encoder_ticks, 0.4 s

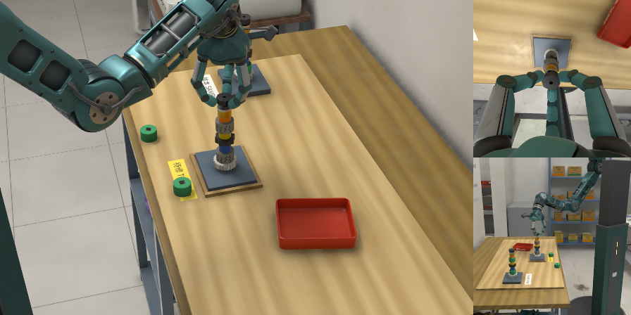R joints -84 31 82 23 -80 146, 89 517 196, 0 -1 -100, 52 -86 1, 28, tips 0 -24 152, 18 10 153, -19 11 152. Torso joints 817. Base. Camera 878 -333 962, -52 59 -62, 75 67 0
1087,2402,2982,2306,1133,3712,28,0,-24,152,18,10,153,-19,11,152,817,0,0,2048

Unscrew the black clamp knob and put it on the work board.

1121,2500,2796,2504,927,3231,10,0,-14,148,4,3,145,-8,5,146,817,0,0,2048
